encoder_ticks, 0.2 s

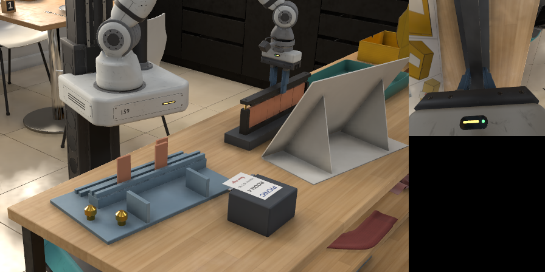R joints -45 27 109 0 44 -62, 410 352 129, 0 -1 -100, -96 -29 0, 26. Torso joints 481. Base. Camera 1706 -864 732, -74 54 -40, 58 82 4
1534,2351,3293,2046,2553,1347,26,481,0,0,2048

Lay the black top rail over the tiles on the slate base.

1533,2351,3295,2044,2550,1350,0,481,0,0,2048
